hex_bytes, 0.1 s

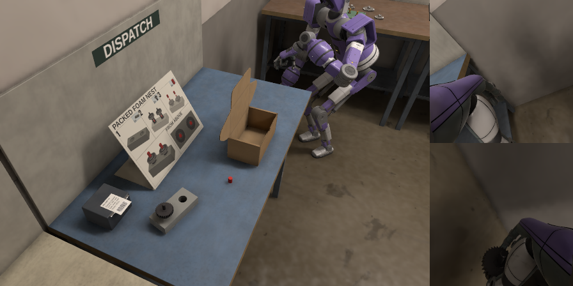R 489 1555 2216, 41 84 37, -87 24 43, 38, tips 15 9 125, 15 78 125, 6 45 63, -10 43 56. L 414 976 1753, 6 100 3, 98 -5 -22, 75, tips 15 -2 124, 24 -91 126, 6 -92 125, -10 -40 66. Base. Camera 1840, 0 67 74, 100 0 0

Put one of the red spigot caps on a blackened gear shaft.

7C57E1797800800800C40800800800800800800800800800800800800805804781800800800398800800800800800800800800800800800800800800800
